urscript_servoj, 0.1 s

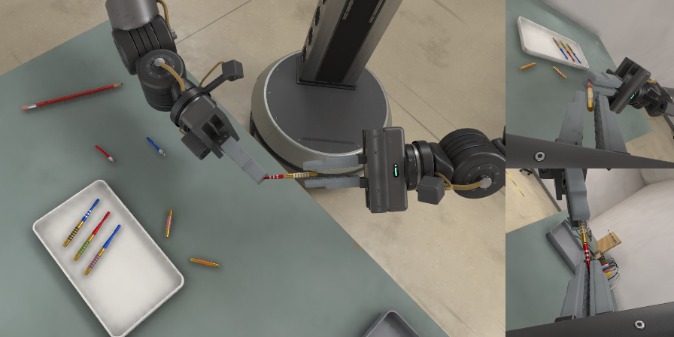R joints 90 68 -117 99 26 15 -165, 642 -325 124, 69 72 2, 22 -24 95, 3. L joints 76 -15 -37 35 -60 5 63, 644 -250 141, 6 -97 -25, -86 -18 49, 13. Torso joints 571. Camera 875 -381 636, -42 9 -90, -4 99 11
servoj([1.5751, 1.1816, -2.0337, 1.7333, 0.4584, 0.2691, -2.8802]) # right
rq_move(247) # right
servoj([1.3349, -0.2663, -0.6444, 0.6182, -1.0401, 0.0800, 1.0929]) # left
rq_move(226) # left
set_torso([0.571])

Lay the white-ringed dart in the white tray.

servoj([1.5755, 1.1813, -2.0337, 1.7325, 0.4563, 0.2704, -2.8786]) # right
rq_move(254) # right
servoj([1.3311, -0.2634, -0.6433, 0.6280, -1.0397, 0.0762, 1.0934]) # left
